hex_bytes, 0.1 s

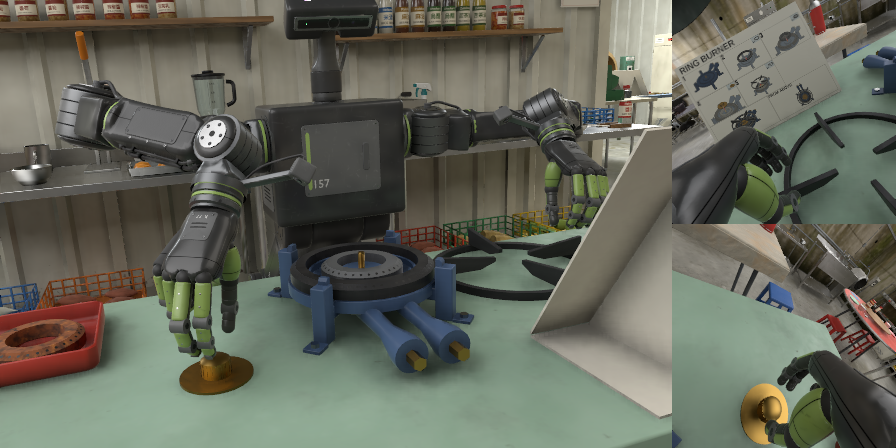R -150 272 594, 0 100 0, -28 -1 -96, 46, tips 15 17 124, 23 78 125, 6 78 125, -10 40 66, -21 39 59. L 367 250 929, -16 97 -21, -31 15 94, 32, tips 15 -23 124, 21 -71 125, 4 -70 125, -12 -71 121, -27 -73 110. Base. Camera 325, -1 25 97, 100 5 0

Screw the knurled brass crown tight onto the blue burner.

7F680085F8008008009608018107FA8007EB7FA8007F27F9800800800800800800800800800800800800AA8800800800800800800800800800800800800800800800800800800
